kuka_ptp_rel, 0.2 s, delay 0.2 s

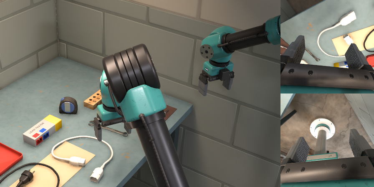R joints -14 27 102 -23 58 27, 601 -215 229, 0 0 -100, 0 -100 0, 94. L joints -14 33 107 -27 48 32, 598 183 154, 0 0 -100, 2 100 0, 94. Camera -441 638 1047, 74 -39 -55, -44 -90 4

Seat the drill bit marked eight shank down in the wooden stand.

L: PTP_REL {A1 -1.33, A2 4.68, A3 -9.81, A4 1.95, A5 5.78, A6 -5.57}
